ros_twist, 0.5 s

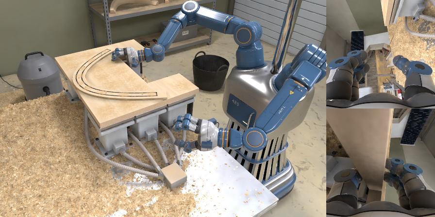R 632 -463 204, 92 -37 -11, 10 -4 99, 23, tips 0 -30 117, 17 16 115, -15 16 113. L 710 221 269, 70 -71 -10, -7 7 -99, 47, tips 0 36 116, 16 -34 117, -15 -34 117. Camera 1101 742 855, -42 -68 -60, -85 53 1

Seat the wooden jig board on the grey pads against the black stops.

right_twist: {linear: {x: -0.091, y: 0.021, z: 0.005}, angular: {x: 0.00, y: 0.00, z: 0.00}}
right_gripper: {position: 0.049}
right_thumb: {thumb_x: 0.000, thumb_y: -0.011, thumb_z: -0.002}
right_index: {index_x: -0.004, index_y: 0.043, index_z: 0.004}
right_middle: {middle_x: -0.001, middle_y: 0.043, middle_z: 0.008}
left_twist: {linear: {x: 0.000, y: 0.000, z: 0.000}, angular: {x: 0.00, y: 0.00, z: 0.00}}
left_gripper: {position: 0.047}
left_thumb: {thumb_x: 0.000, thumb_y: 0.000, thumb_z: 0.000}
left_index: {index_x: 0.000, index_y: 0.000, index_z: 0.000}
left_middle: {middle_x: 0.000, middle_y: 0.000, middle_z: 0.000}
